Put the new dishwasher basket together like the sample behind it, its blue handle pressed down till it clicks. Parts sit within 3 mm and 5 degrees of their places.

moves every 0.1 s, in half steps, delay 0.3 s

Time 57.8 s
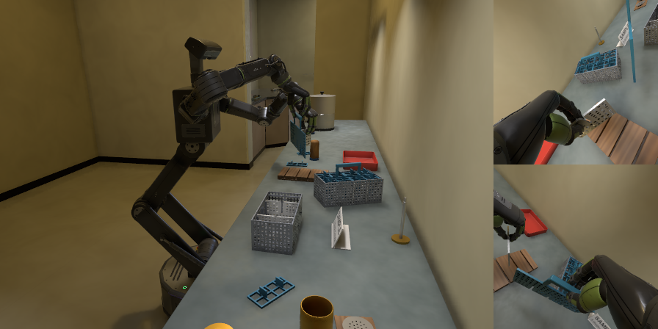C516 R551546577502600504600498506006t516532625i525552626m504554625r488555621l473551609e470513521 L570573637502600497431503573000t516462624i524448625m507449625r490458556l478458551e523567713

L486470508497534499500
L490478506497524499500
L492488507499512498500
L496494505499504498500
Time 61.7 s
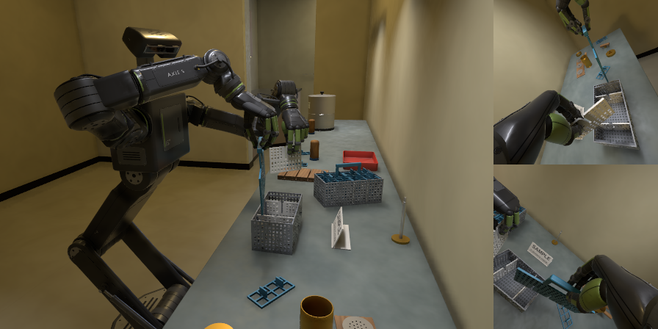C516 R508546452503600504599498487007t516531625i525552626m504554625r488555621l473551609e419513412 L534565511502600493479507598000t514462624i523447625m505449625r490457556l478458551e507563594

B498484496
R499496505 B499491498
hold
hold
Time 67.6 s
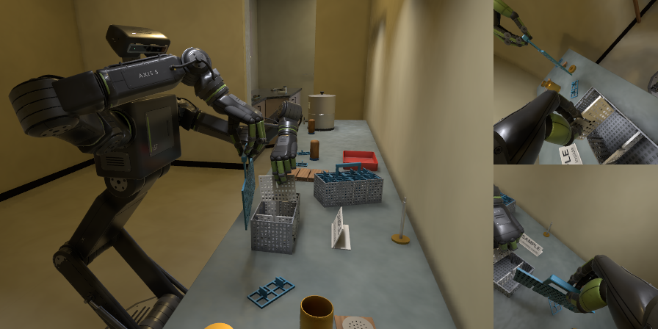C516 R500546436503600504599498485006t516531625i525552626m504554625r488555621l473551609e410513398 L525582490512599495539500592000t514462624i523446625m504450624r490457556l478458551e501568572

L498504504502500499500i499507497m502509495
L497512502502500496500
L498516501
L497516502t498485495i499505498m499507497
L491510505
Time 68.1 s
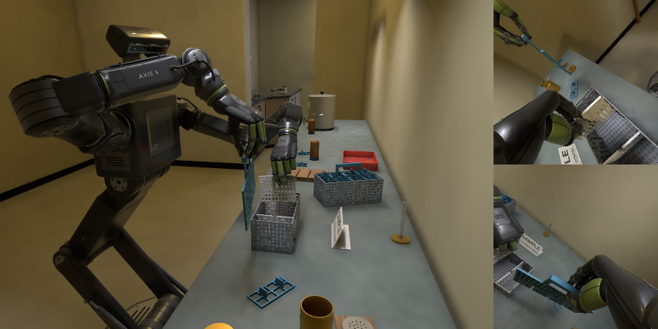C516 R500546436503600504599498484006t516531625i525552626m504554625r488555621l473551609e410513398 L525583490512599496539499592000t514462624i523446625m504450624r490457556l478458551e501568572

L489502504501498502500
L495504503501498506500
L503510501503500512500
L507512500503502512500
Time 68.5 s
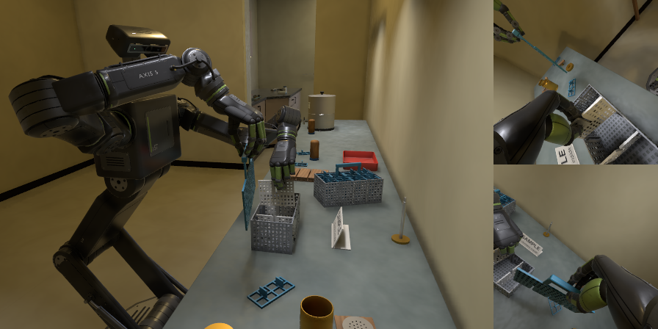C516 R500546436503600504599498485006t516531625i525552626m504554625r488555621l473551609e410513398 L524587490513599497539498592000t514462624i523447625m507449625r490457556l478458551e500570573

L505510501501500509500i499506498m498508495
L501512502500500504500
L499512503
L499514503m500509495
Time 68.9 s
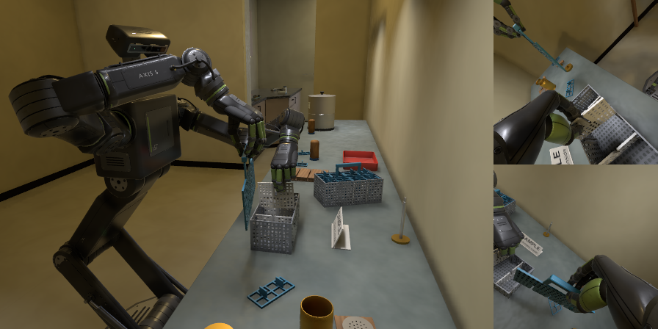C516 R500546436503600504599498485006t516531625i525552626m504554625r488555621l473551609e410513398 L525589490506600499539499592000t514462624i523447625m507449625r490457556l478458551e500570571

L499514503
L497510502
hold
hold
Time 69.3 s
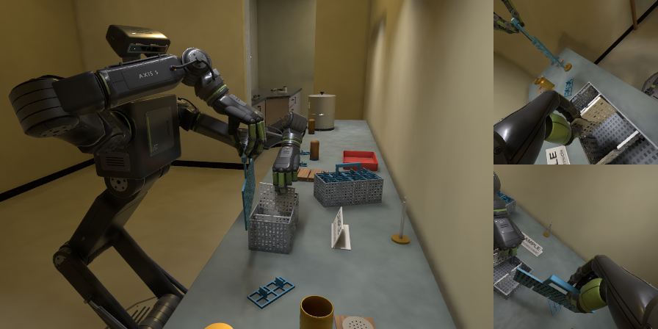C516 R500546436503600504599498485006t516531625i525552626m504554625r488555621l473551609e410513398 L525592489504600499539499592000t513462624i523447625m505449625r490457556l478458551e499571571

L498486504
L498464504500500500500t500486495
L501448502
L501448502
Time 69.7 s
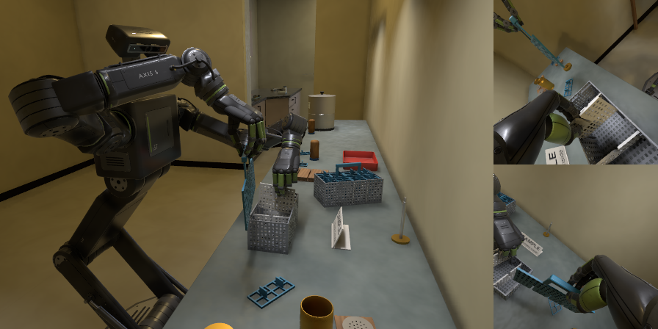C516 R500546436503600504599498485006t516531625i525552626m504554625r488555621l473551609e410513398 L525592489504600499539500592000t513462624i523447625m506449625r490457556l478458551e499571571

L499466503
hold
hold
hold
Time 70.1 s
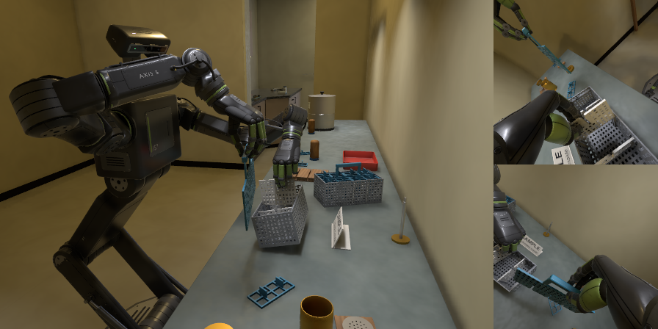C516 R500546436503600504599498485006t516531625i525552626m504554625r488555621l473551609e410513398 L525585489504600499539499592000t513462624i523447625m506449625r490457556l478458551e501567570

Lt501485494
L497496502
hold
hold
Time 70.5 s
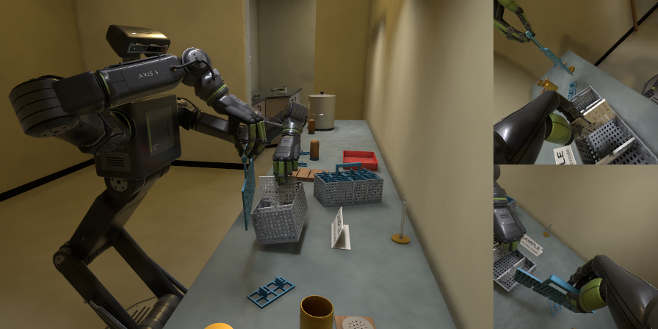C516 R500546436503600504599498485006t516531625i525552626m504554625r488555621l473551609e410513398 L526583489504600499539499592000t513462624i523447625m506449625r490457556l478458551e501567569

hold
hold
hold
hold
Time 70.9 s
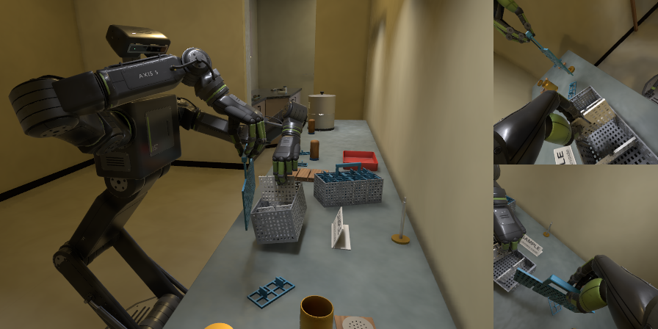C516 R500546436503600504599498485006t516531625i525552626m504554625r488555621l473551609e410513398 L525583489504600499539499592000t514462624i523447625m506449625r490457556l478458551e501567569

hold
hold
hold
hold
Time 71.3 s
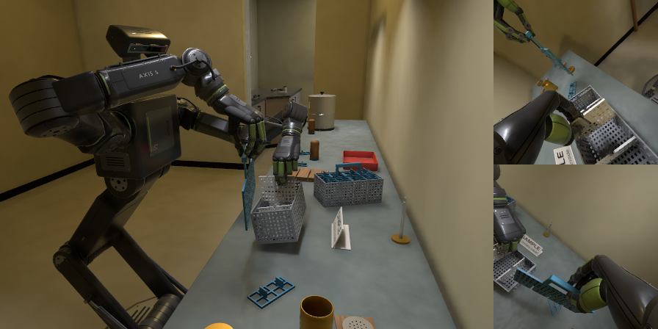C516 R500546436503600504599498485006t516531625i525552626m504554625r488555621l473551609e410513398 L525583489504600499539499592000t514462624i523447625m506449625r490457556l478458551e501567569

hold
Rt503525491m501495498
hold
L495494503496496498500
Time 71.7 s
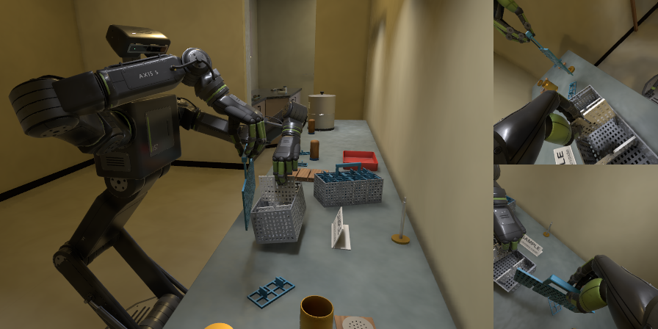C516 R500546436503600504599498485006t516531625i525552626m504554625r488555621l473551609e410513398 L525583489504600499539499592000t514462624i523447625m506449625r490457556l478458551e501567569

L485488506487486489500
Rm500496498 L480486509483484487500
L485490509489490493500
hold
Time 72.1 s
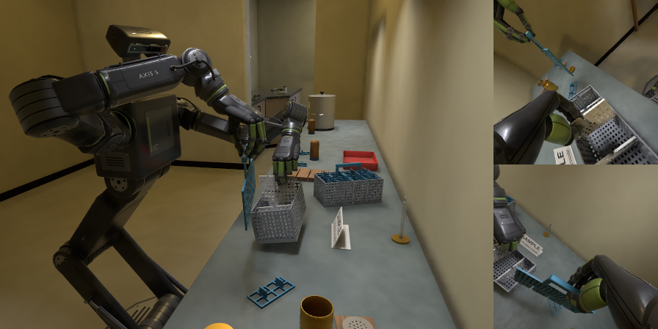C516 R500546436503600504599498485006t517531625i525552626m505554625r488555621l473551609e410513398 L525583489505600498538500593000t514462624i523447625m506449625r490457556l478458551e501567570

hold
hold
hold
hold
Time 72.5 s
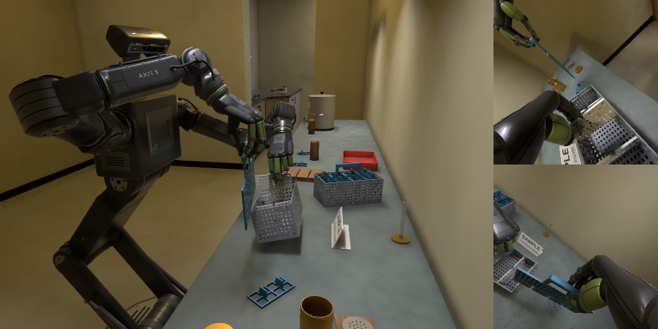C516 R500546436503600504599498485006t517531625i525552626m505554625r488555621l473551609e410513398 L523581490512599490530506595000t514462624i523447625m506449625r490457556l478458551e499572576

hold
Lt502485494m499510494
hold
hold
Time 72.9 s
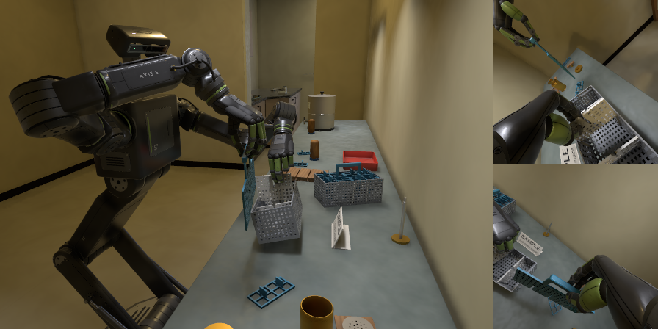C516 R500546436503600504599498484006t517531625i525552626m505554625r488555621l473551609e410513398 L523581490511599490530506595000t514462624i523447625m506449625r490457556l478458551e499572576

hold
hold
hold
hold
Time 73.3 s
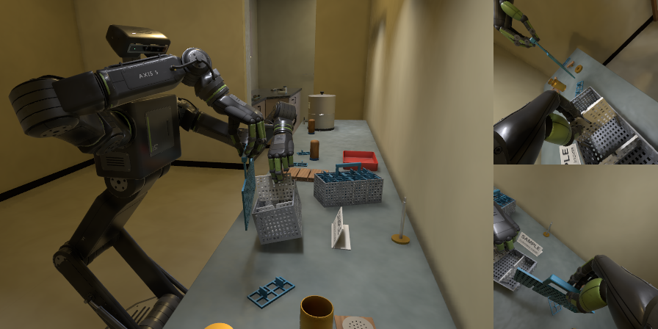C516 R500546436503600504599498485006t517531625i525552626m505554625r488555621l473551609e410513398 L523581490511599490530506595000t514462624i523447625m505449624r490457556l478458551e499572576

hold
hold
hold
hold
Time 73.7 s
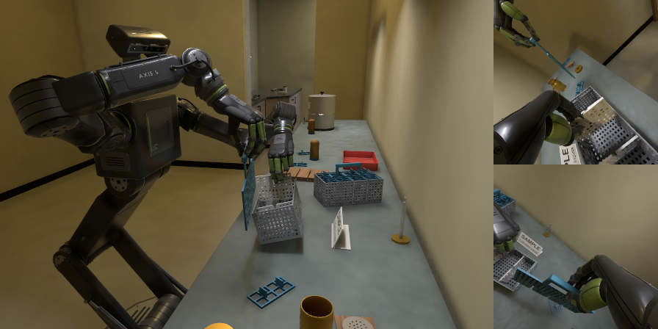C516 R500546436503600504599498485006t517531625i525552626m505554625r488555621l473551609e410513398 L523581490511599490530506595000t514462624i523447625m505449624r490457556l478458551e499572576

hold
hold
hold
hold
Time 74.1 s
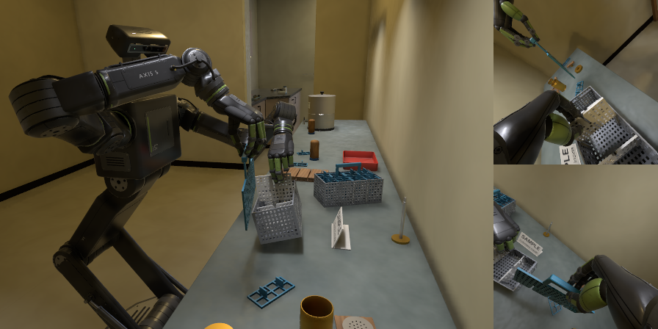C516 R500546436503600504599498485006t517531625i525552626m505554625r488555621l473551609e410513398 L523581490511599490530506595000t514462624i523447625m505449624r490457556l478458551e499572576

hold
L499496498
L499498482499498503500
L499498463497494506500
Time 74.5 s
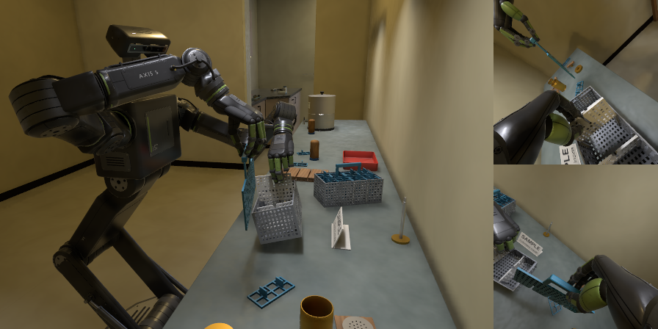C516 R500546436503600504599498485006t517531625i525552626m505554625r488555621l473551609e410513398 L523581490511599490530506595000t514462624i523447625m505449624r490457556l478458551e499572576

L499498447495492508500
L500498442497492506500
L499498452497494506500
L499498470498494504500
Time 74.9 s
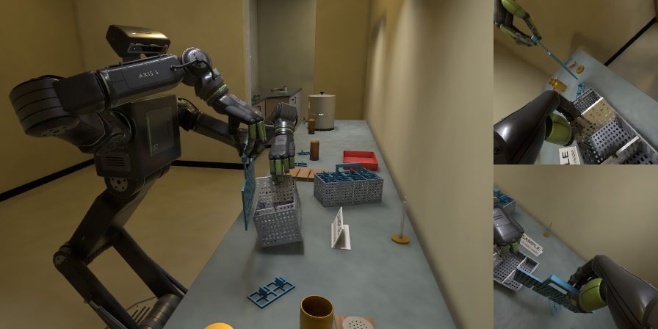C516 R500546436503600504599498485006t517531625i525552626m505554625r488555621l473551609e410513398 L523581486509599490528507596000t514462624i523447625m505449624r490457556l478458551e499571572

L498498489
L497496499
Lt501485495i498507497m500509495
hold
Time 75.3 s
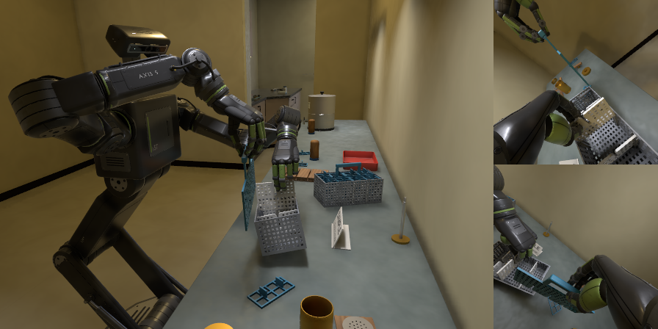C516 R500546436503600504599498484006t517531625i525552626m505554625r488555621l473551609e410513398 L523582475505599488524510597000t514462624i523447625m505449624r490457556l478458551e499570564

hold
L503490498499496503500
Rt504525491m499497499 L508486493496492505500
L505494497498494504500
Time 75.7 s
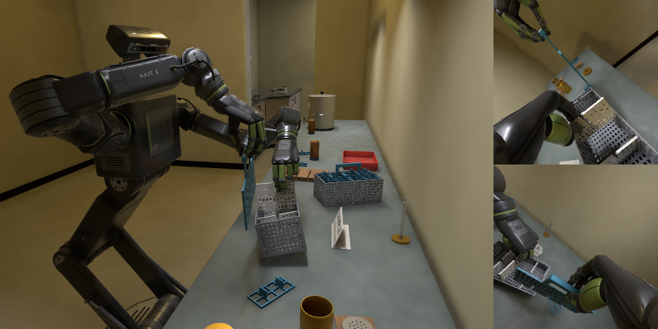C516 R500546436503600504599498485006t517531625i525552626m505554625r488555621l473551609e410513398 L523582474505599488522511597000t514462624i523447625m506449624r490457556l478458551e499570564

L501506502
Rm500496498 L499512503
L497514502
L492508502
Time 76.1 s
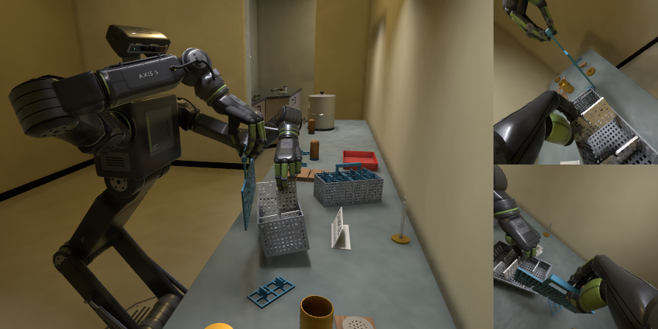C516 R500546436503600504599498485007t517531625i525552626m504554626r488555621l473551609e410513398 L524581473503599487519512597000t514462624i523447625m506449624r490457556l478458551e499569563

L488502503
L493502504499500505500
L504508502500500512500i499506498
L508510502501500513500
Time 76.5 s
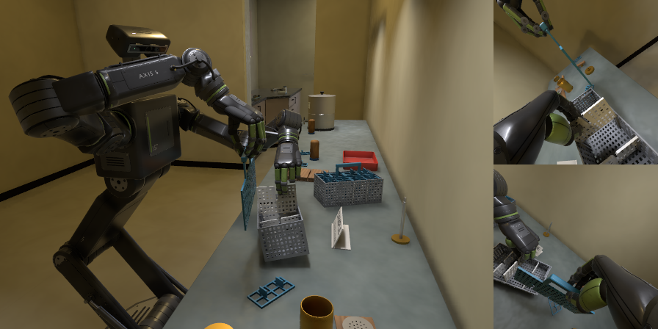C516 R500546436503600504599498485006t517531625i525552626m504554625r488554621l473551609e410513398 L524584473503599487518512598000t514462624i523447625m506449624r490457556l478458551e498571563

L506510503501500509500
L502510503
L499510503
L498510501
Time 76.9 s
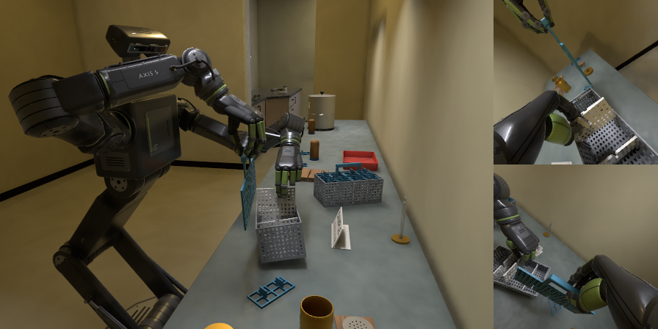C516 R500546436503600504599498485006t517531625i525552626m504554625r488554621l473551609e410513398 L524586473496599487518513598000t514462624i523447625m506449624r490457556l478458551e498572562

L499512503
hold
L498502504
hold
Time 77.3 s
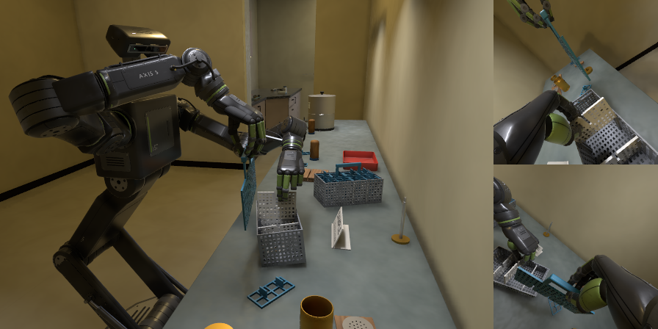C516 R500546436503600504599498485006t517531625i525552626m504554625r488554621l473551609e410513398 L524589473495599487517513598000t514462624i523447625m506449624r490457556l478458551e497573562

Rt502525491m501496498
L497494502e504492502
L499478503
L501458502
L499446503
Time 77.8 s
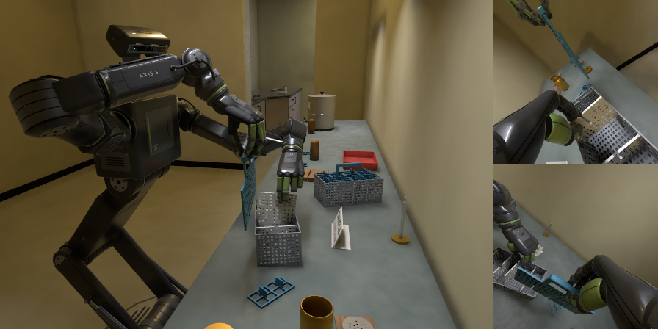C516 R500546436503600504599498485006t517531625i525552626m504554625r488554621l473551609e410513398 L524591473495599488517513598000t514462624i523447625m506449624r490457556l478458551e497573562

L498450504
L499468503
hold
L498494501
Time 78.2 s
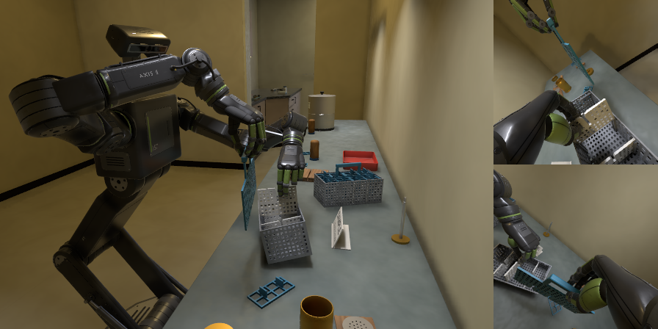C516 R500546436503600504599498485006t517531625i525552626m505554625r488554621l473551609e410513398 L524584473495599488517513598000t514462624i523447626m506449624r490457556l478458551e499569562

hold
hold
hold
hold
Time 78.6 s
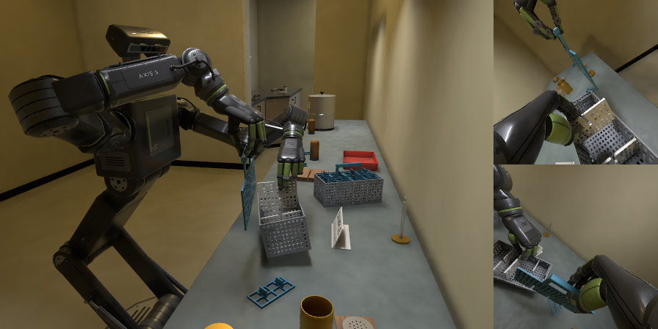C516 R500546436503600504599498485006t517531625i525552626m505554625r488554621l473551609e410513398 L524580473495599488517513598000t514462624i523447625m506449624r490457556l478458551e500567561

hold
hold
hold
hold
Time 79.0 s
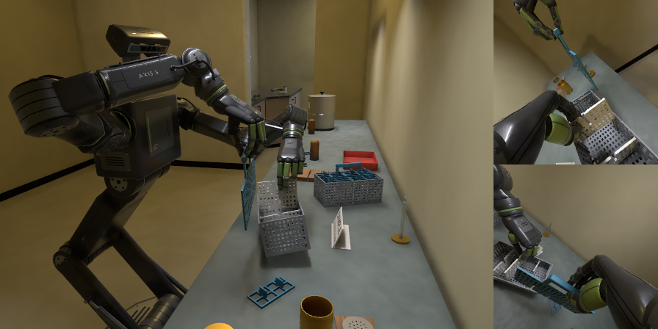C516 R500546436503600504599498485006t517531625i525552626m505554625r488554621l473551609e410513398 L524580473495599488517513598000t514462624i523447625m506449624r490457556l478458551e500567561

hold
hold
hold
hold
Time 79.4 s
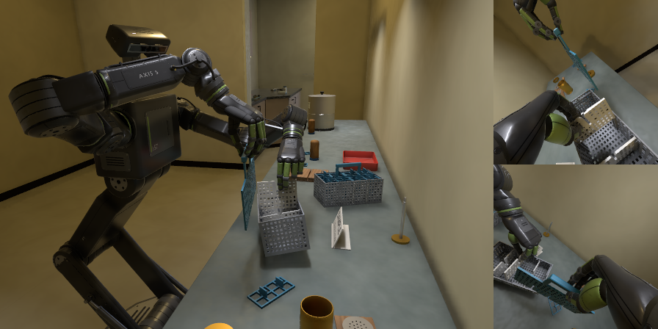C516 R500546436503600504599498485006t517531625i525552626m505554625r488554621l473551609e410513398 L524580473495599488517513598000t514462624i523447625m506449624r490457556l478458551e499567561

hold
hold
hold
hold
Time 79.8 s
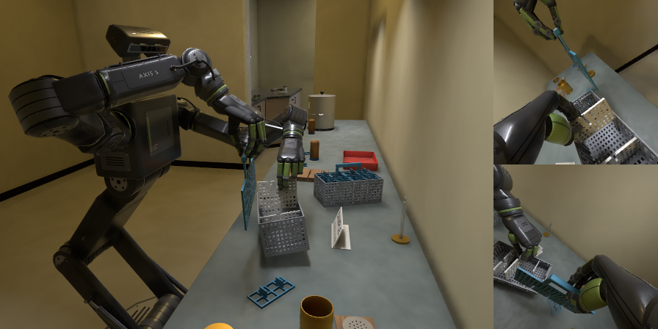C516 R500546436503600504599498485006t517531625i525552626m505554625r488554621l473551609e410513398 L524580473495599488517513598000t514462624i523447625m506449624r490457556l478458551e499567561

hold
hold
hold
hold
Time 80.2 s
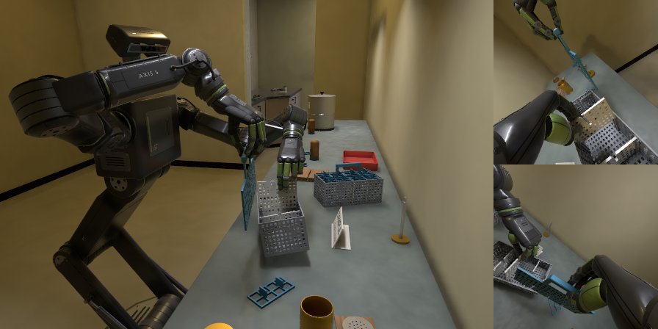C516 R500546436503600504599498485006t517531625i525552626m505554625r488554621l473551609e410513398 L524580473495599488517513598000t514462624i523447625m506449624r490457556l478458551e499567561

hold
hold
hold
L500500504497492499500
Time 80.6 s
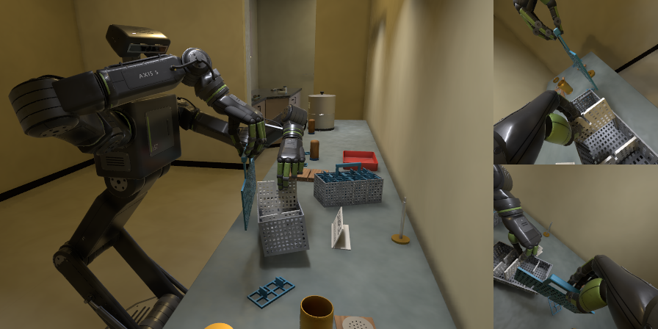C516 R500546436503600504599498485006t517531625i525552626m505554625r488554621l473551609e410513398 L524580473495599488517513598000t514462624i523447625m506449624r490457556l478458551e499567561

L503504505496486498500
L502506503
L499508503
L499512503
